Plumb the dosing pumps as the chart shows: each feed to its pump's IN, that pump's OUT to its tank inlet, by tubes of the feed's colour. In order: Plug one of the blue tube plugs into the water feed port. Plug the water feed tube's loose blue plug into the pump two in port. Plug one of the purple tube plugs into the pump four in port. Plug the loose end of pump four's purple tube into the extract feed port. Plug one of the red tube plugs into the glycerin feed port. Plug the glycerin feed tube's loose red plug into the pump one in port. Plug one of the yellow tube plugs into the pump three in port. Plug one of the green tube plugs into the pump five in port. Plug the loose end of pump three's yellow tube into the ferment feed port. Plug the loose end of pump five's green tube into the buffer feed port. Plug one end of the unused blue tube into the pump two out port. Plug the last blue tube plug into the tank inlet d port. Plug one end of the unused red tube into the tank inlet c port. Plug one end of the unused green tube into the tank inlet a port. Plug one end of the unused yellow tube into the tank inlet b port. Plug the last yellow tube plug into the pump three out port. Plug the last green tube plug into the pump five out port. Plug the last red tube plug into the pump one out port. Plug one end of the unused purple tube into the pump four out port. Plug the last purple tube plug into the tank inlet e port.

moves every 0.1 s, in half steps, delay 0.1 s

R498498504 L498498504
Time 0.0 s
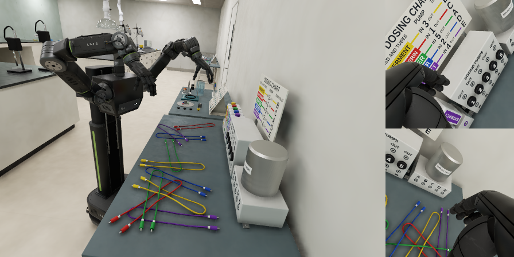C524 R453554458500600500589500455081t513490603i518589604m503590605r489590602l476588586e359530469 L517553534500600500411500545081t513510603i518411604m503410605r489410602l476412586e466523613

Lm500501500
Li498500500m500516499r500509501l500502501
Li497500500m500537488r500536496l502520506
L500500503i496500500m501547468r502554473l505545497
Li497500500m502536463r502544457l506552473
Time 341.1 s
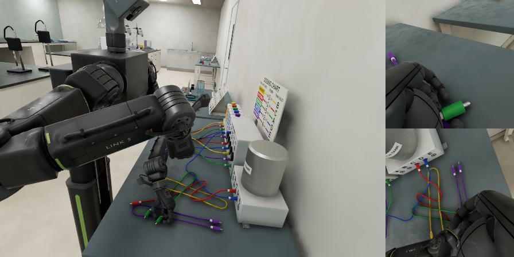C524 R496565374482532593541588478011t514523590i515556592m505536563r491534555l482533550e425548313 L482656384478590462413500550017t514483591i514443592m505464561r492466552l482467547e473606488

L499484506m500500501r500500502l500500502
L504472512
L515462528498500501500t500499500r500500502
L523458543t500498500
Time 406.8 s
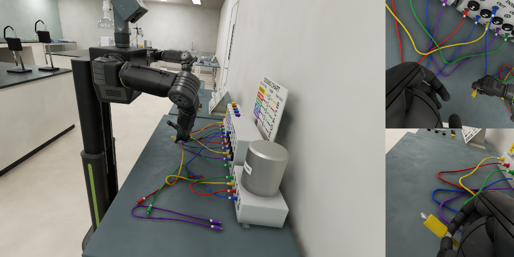C524 R490634502464592516542501591000t515531591i516544592m506538552r491536547l482535543e494541419 L493565556468531411456412485011t514477591i514444592m506463562r491467555l482467550e429534625

B506543500
B505536500
B504528501
B503519501
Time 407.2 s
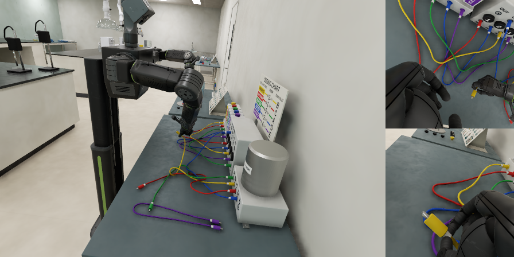C524 R493634520464592516542501591000t515531591i516544592m506538552r491536547l482535543e498541438 L497565574468531411456412485011t514477591i514444592m506463562r491467555l482467550e433534644

B502509500
hold
hold
hold
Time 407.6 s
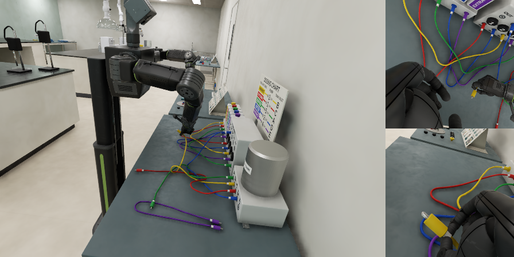C524 R494634523464592516542500591000t515531591i516544592m506538552r491536547l482535543e499541443 L498565577468532411456412485011t514477591i514444592m506463562r491467555l482467550e434534649

hold
hold
hold
hold
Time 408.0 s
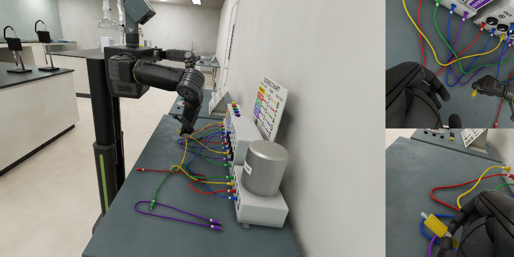C524 R494634523464592516542500591000t515531591i516544592m506538552r491536547l482535543e500541443 L498565578468532411456412485011t514477591i514444592m506463562r491467555l482467550e434534649

hold
hold
hold
hold
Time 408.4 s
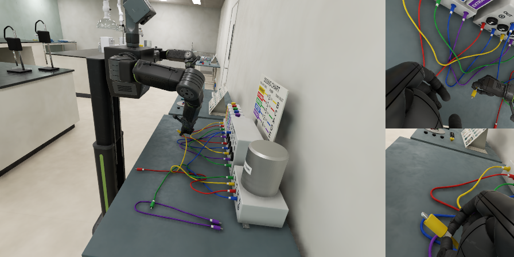C524 R494634523464592516542500591000t515531591i516544592m506538552r491536547l482535543e499541443 L498565577468532411456412485011t514477591i514444592m506463562r491467555l482467550e434534649

R499496498
R503482493498504501500
R506468488497510502500
R510458486492522503500
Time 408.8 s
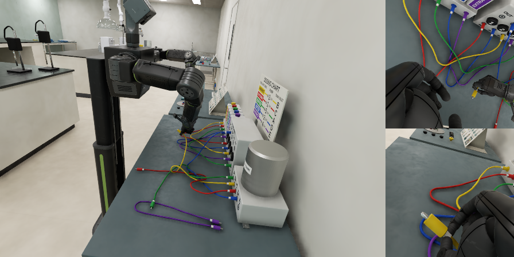C524 R495633522463592516543501590000t515531591i516544592m506538552r491536547l482535543e499540443 L498565577468532411456412485011t514477591i514444592m506463562r491467555l482467550e434534649

R510456486489534505500
R511458485487540506500
R511460485486544508500
R513462484487544509500
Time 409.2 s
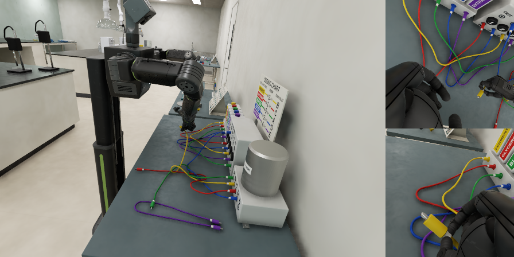C524 R497625520464592518559508580000t515531591i516544592m506538552r491536547l482535543e498533440 L498565577468532411456412485011t514477591i514444592m506463562r491467555l482467550e434534649

R511464485487544509500
R513466484488544511500
R513468484489544513500
R514470485489544513500e493482490
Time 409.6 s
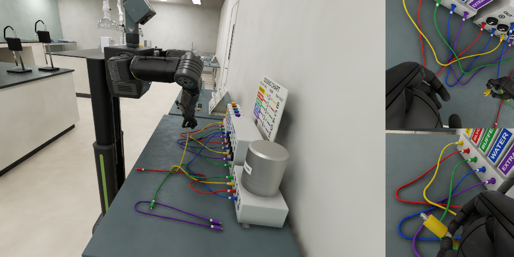C524 R499619518463591520578518560000t515531591i516544592m506538552r491536547l482535543e497528437 L498565577468532411456412485011t514477591i514444592m506463562r491467555l482467550e434534649

R514472485492544513500e489500478
R514474485492544513500t502514492e489510474
R514474485493544515500e490504480
R516476484493544515500
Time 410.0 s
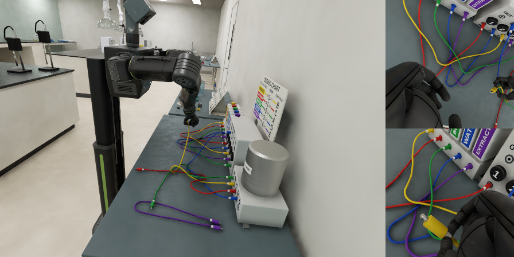C524 R502615516462589526589527537000t515531591i516544592m506538552r491536547l482535543e495527434 L498565577468532411456412485011t514477591i514444592m506463562r491467555l482467550e434534649

R517478486493544515500
R517480486496544515500
R518482484496544515500
R518484484497544517500
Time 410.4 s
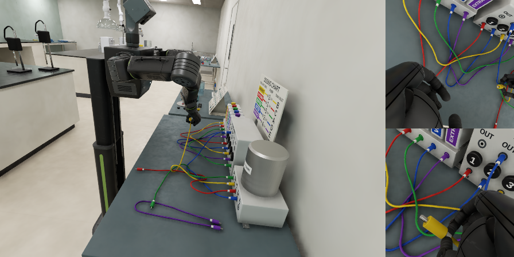C524 R506611513462586533592536512000t515531591i516544592m506538552r491536547l482535543e494526432 L498565577468532411456412485011t514477591i514444592m506463562r491467555l482467550e434534649

R520486483499544516500
R521490485499544516500e498494497
R521492485502544516500e498496501
R522494487502544516500
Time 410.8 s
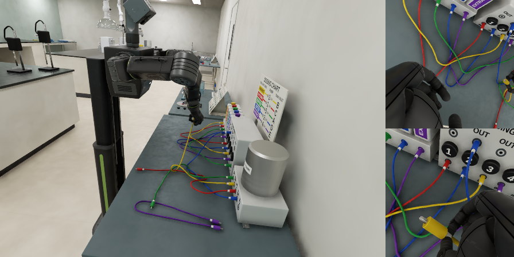C524 R509609511464583542588545487000t515531591i516544592m506538552r491536547l482535543e493525430 L498565577468532411456412485011t514477591i514444592m506463562r491467555l482467550e434534649

R521496485503544515500
R523498484503544515500
R523500484506544515500
R524500485508544514500
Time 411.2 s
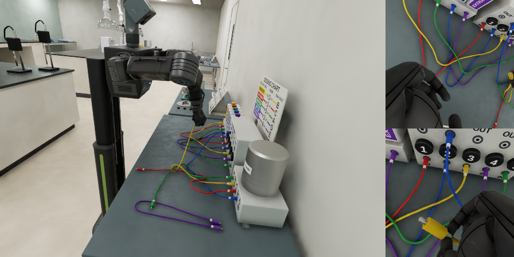C524 R514608509468579553577554466000t515531591i516544592m506538552r491536547l482535543e493526430 L498565577468532411456412485011t514477591i514444592m506463562r491467555l482467550e434534649

R524502485508544514500
R524506485508544514500e498510494
R527506486509544513500e497510492
R527508486511544512500e497514492
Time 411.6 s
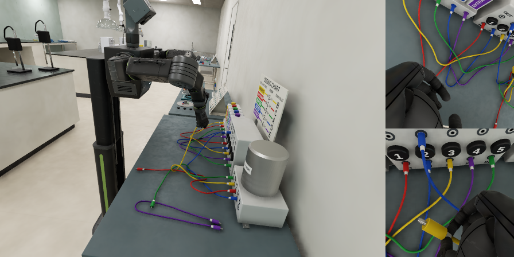C524 R519609507477574564561562450000t515531591i516544592m506538552r491536547l482535543e492528428 L498565577468532411456412485011t514477591i514444592m506463562r491467555l482467550e434534649

R527510486511546512500e497518492
R525510487511546509500t501512493i502489494e497520492
R528512487511546509500t501509495i502493496e497520492
R528512487513544508500t501507496i501494497e496518491
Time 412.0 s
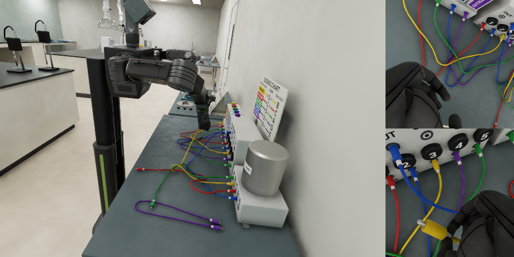C524 R524610506491568573542569441000t515530592i516544592m506538552r491536547l482535543e492531426 L498565577468532411456412485011t514477591i514444592m506463562r491467555l482467550e434534649

R530514486515544507500
R531516488515544507500
R532518487516544506500
R533518488516544506500
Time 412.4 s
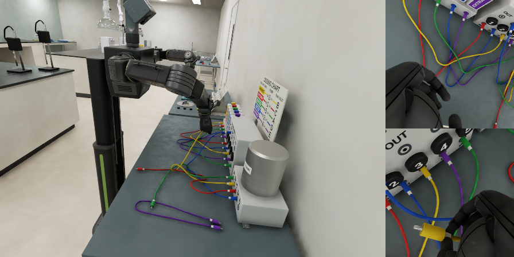C524 R530613504508561579522576439000t514530591i516544592m506538552r491536547l482535543e491534425 L498565577468532411456412485011t514477591i514444592m506463562r491467555l482467550e434534649

R536520489515544504500e494544495
R539522492517544503500e480590485 Le502502499
R542524490516544501500e463634482
R546528485513536501500t501509496i501492496e464628491
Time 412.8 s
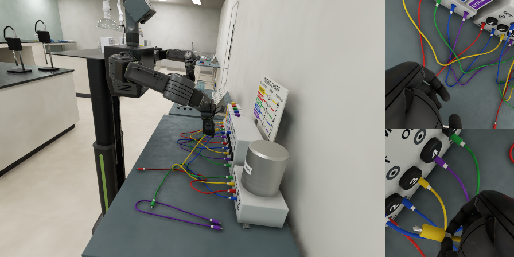C524 R538616503526554580504582443000t514530591i516544592m506538552r491536547l482535543e489542424 L498565577468532411456412485011t514477591i514444592m506463562r491467555l482467550e434533649

R549526482509526499500t502510495i502491495
R542524487t502511494i502490494
R535518494t502513493i502489493
R520510498502504499500t502514492
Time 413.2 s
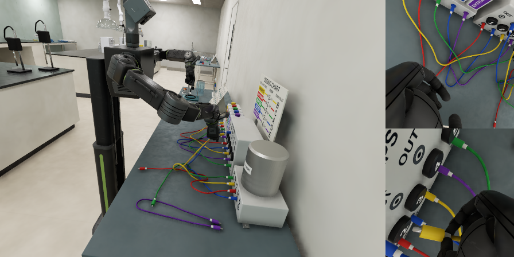C524 R546621501537550578496585447000t514530591i516544592m506538552r491536547l482535543e485559423 L498565577468532411456412484011t514477591i514444592m506463562r491467555l482467550e434534649

Ri502488492
Rt502512493i502489493
R499498498t501508496i501493496
Rt501507496i501494497
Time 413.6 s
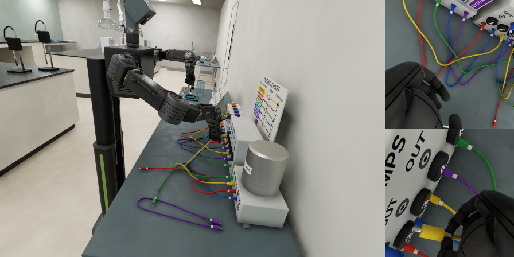C524 R548622501539550578496585447000t514531591i516544592m506538552r491536547l482535543e486560424 L498565577468532411456412485011t514477591i514444592m506463562r491467555l482467550e434534649

hold
hold
hold
R506504491
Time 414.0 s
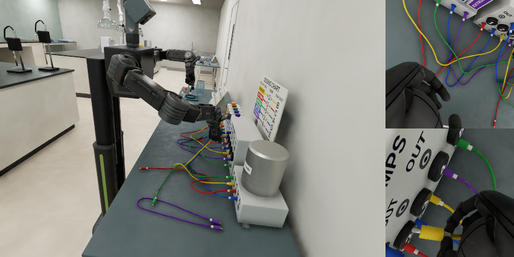C524 R548622501539550578496585447000t515531591i517544592m506538552r491536547l482535543e486560424 L498565577468532411456412485011t514477591i514444592m506463562r491467555l482467550e434534649

R514508482
R518510477
R516510481
R510506486
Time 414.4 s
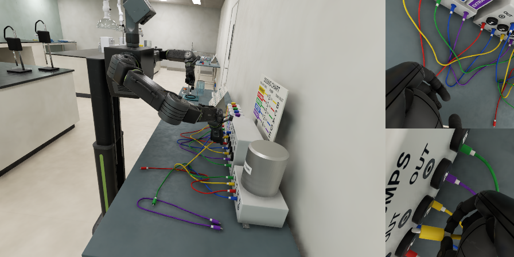C524 R551623498539550578496585447000t515531591i517544592m506538552r491536547l482535543e486560425 L498565577468532411456412485011t514477591i514444592m506463562r491467555l482467550e434534649

hold
hold
R497498500
hold
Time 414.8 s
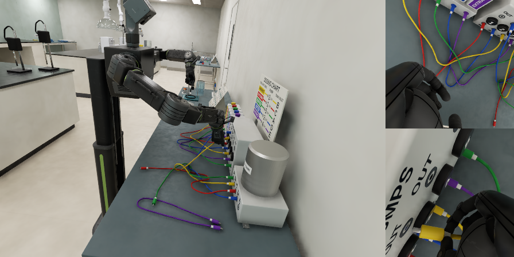C524 R552624497539550578496585447000t515531591i517544592m506538552r491536547l482535543e486561425 L498565577468532411456412485011t514477591i514444592m506463562r491467555l482467550e434534649

hold
R502498499
R504498499
R510498500
R513496501
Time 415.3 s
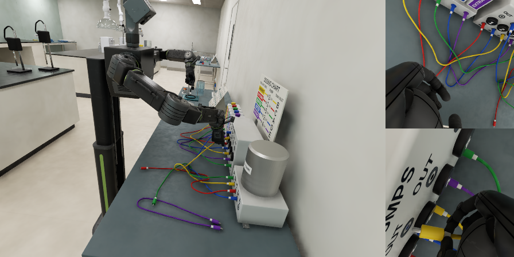C524 R552624497539550578496585447000t515531591i517544592m506538552r491536547l482535543e486561425 L498565577468532411456412485011t514477591i514444592m506463562r491467555l482467550e434534649

R511490502
R508484504
R507478507t501507496i500493496
R510478507t501509496i500492496
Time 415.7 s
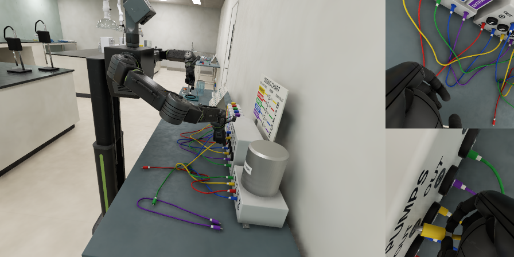C524 R554623498539550578496585447000t514531591i517544592m506538552r491536547l482535543e487560426 L498565577468532411456412485011t514477591i514444592m506463562r491467555l482467550e434534649

R512482506t501510495i500491495
Rt501511494i500490494
Rt502512493i501489493
Rt503513492i503488492
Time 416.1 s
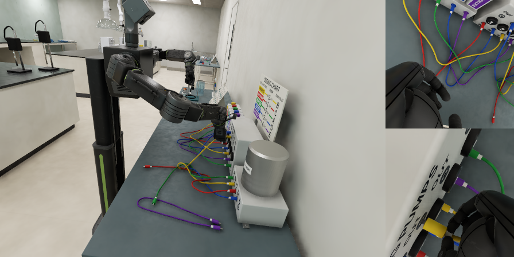C524 R555620499539550578496585447000t514531591i516544592m506538552r491536547l482535543e488560427 L497565577468532411456412485011t514477591i514444592m506463562r491467555l482467550e434534649

Rt503513493
hold
hold
R509496496
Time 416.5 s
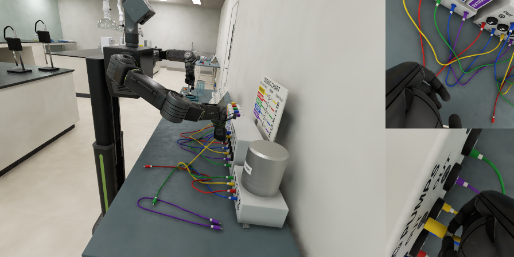C524 R555620499539550577496585447000t514532590i516544591m506538552r491536547l482535543e488560427 L497565577468532411456412485011t514477591i514444592m506463562r491467555l482467550e434534649

R513496494
R520496493
R524496493
R527498493
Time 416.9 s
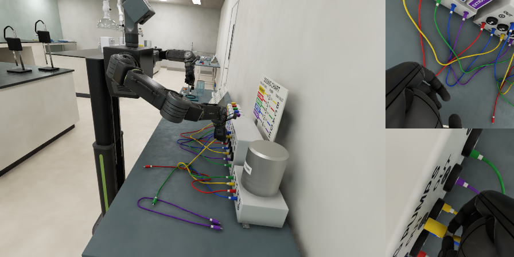C524 R555620499538550578496585447000t514532590i516545591m506538552r491536547l482535543e488560427 L497565577468532411456412485011t514477591i514444592m506463562r491467555l482467550e434534649

R525498494
R524498493
hold
hold
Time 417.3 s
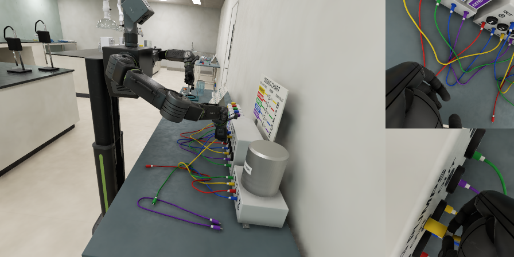C524 R556620499538550578496585447000t514532590i516545591m506538552r491536547l482535543e488560428 L496565578468532411455412485011t514477591i514444592m506463562r491467555l482467550e434534649

hold
R514498495
R505498497
R499500498
R496500501
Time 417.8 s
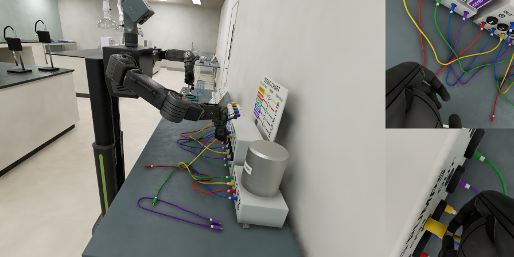C524 R556620499539550577496585447000t514532590i516545591m506538552r491536547l482535543e488560428 L497565578468532411455412485011t514477591i514444592m506463562r491467555l482467550e434534649

Rt502507496i502493496m500500502r500500501l500500501
Rt501498499i500503499m500499505r500499503l500499503
Rt500492500i499510500m500499508r500498507l501497505
R500496497t499491500i496512500m500499507r500499505l501498505
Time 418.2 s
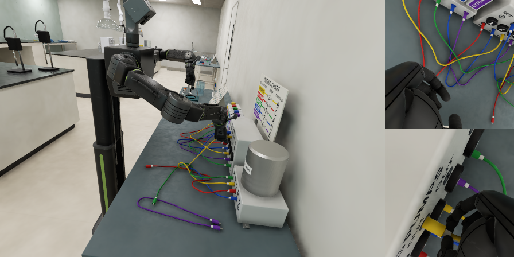C524 R555620499539550577496585447000t515531590i518545591m506537554r492535548l482535544e488560427 L498565577468532411456412485011t514477591i514444592m506463562r491467555l482467550e434534649

Rt500492501i498511501m500500505
Rt500497500i498504500r500500502l500500502
R496498498t500499500i499500500
Rr500500502l500500501e505494504
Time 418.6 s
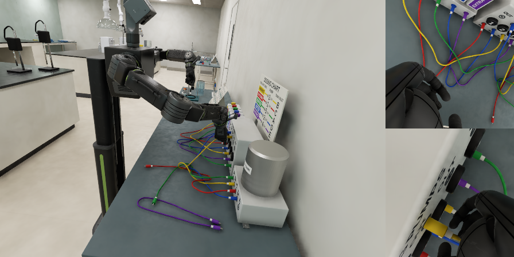C524 R556620499539550578496585447012t514523590i515558592m506536562r492534553l482533549e488560427 L498565577468532411456412485011t514477591i514444592m506463562r491467555l482467550e434534649

hold
R493498497r500500501
R475490496
R450480489498498501500
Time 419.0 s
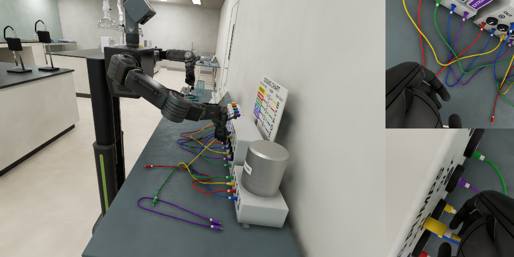C524 R556620499539550578496585447011t514523590i514556591m506537562r492534555l482533550e488559427 L498565577468532411456412485011t514477591i514444592m506463562r491467555l482467550e434534649

R423476471493492500500
R404476451488484501500
R397484431483476500500e442470426
R402492418479470498500e438464426
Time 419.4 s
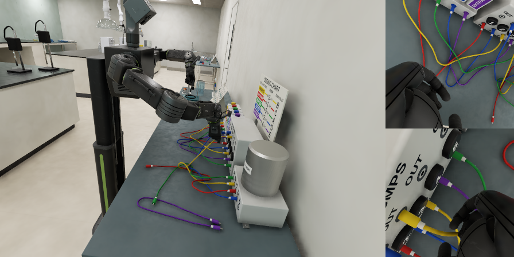C524 R545617495536553577498583444011t514523590i514556591m506537562r492534555l482533550e483557419 L498565577468531411456412485011t514477591i514444592m506463562r491467555l482467550e434534649

R410502412475464496500
R418508409474462494500
R425510409474462494500
R428512409474462491500
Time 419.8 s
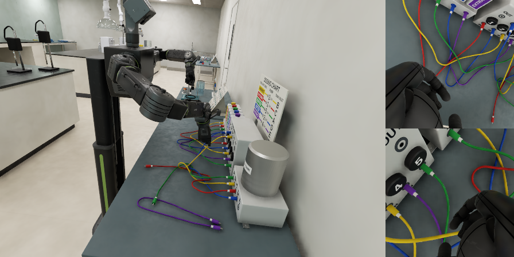C524 R529617481523562575512575434011t514523590i514556591m506537562r492534555l482533550e472551407 L498565577468532411456412485011t514477591i514444592m506463562r491467555l482467550e434534649

R433514410476462490500
R435516412475462489500
R438516414476462487500
R441516414478462486500
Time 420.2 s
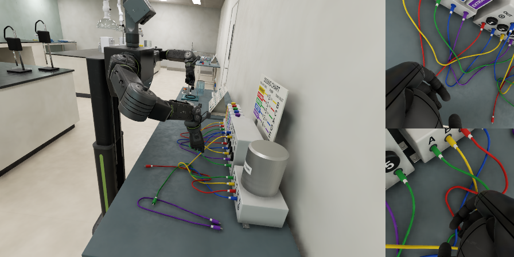C524 R517619465511572568531563429011t514523590i514556591m506537562r492534555l482533550e458548398 L498565577468532411456412485011t514477591i514444592m506463562r491467555l482467550e434534649

R444516415478462483500
R442516416480462482500
R442518416482462481500
R442516416482462481500
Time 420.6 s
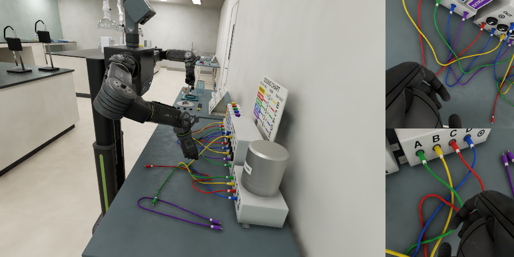C524 R507623450504580560553550431011t514523590i514556591m506537562r492534555l482533550e443545393 L498565577468532411456412485011t514477591i514444592m506463562r491467555l482467550e434534649

R442518416483462480500
R442518416484464477500
R442520416487464478500
R441520414488462477500
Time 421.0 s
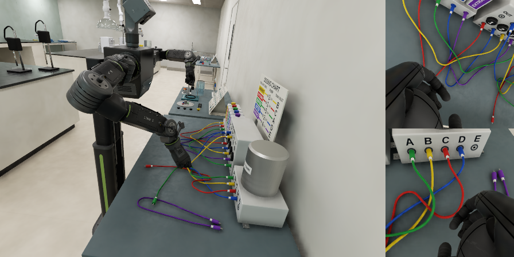C524 R498626435501585552572535441011t514523590i514556591m506537562r492534555l482533550e427541390 L498565577468532411456412485011t514477591i514444592m506463562r491467555l482467550e434534649

R440520413490462475500e432472504
R437522412490462475500e441476507
R437526412491464474500
R438530409493464473500
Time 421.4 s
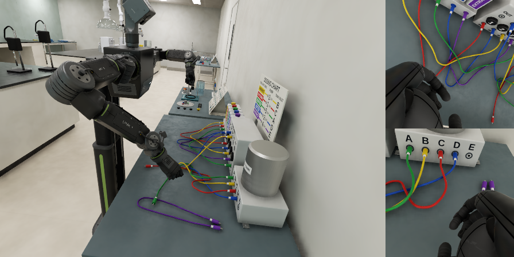C524 R488630420502588547588521457011t514523590i514556591m506537562r492534555l482533550e415536391 L498565577468532411456412485011t514477591i514444592m506463562r491467555l482467550e434535649

R435538409494462475500
R436546413497464475500
R444554432499472481500
R458558454499482488500
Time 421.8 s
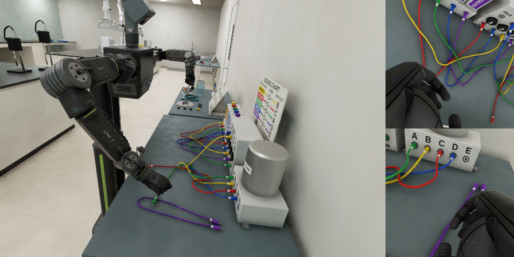C524 R477636404505589545597505477011t514523590i514556591m506537562r492534555l482533550e414534391 L498565577468532411456412485011t514477591i514444592m506463562r491467555l482467550e434535649

R474550477498492494500
R487540495
hold
R498510504
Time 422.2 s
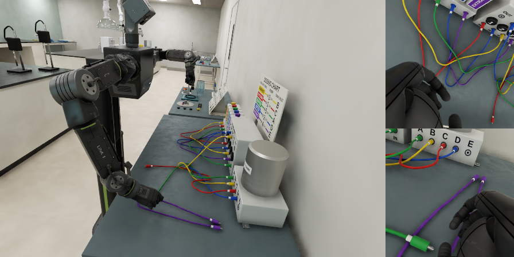C524 R472646398507589545599500485011t514523590i514556591m506537562r492534555l482533550e420540391 L498565577468532411456412484011t514477591i514444592m506463562r491467555l482467550e434535649

hold
hold
hold
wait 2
R500498503
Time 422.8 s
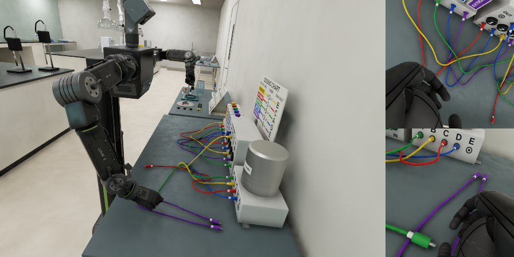C524 R472647399507589545599500485011t514523590i514556591m506537562r492534555l482533550e421541391 L498565577468532411456412484011t514477591i514444592m506463562r491467555l482467550e434535649

hold
R500498503
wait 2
R501506512t500498500i500502500
R502514520500498500500
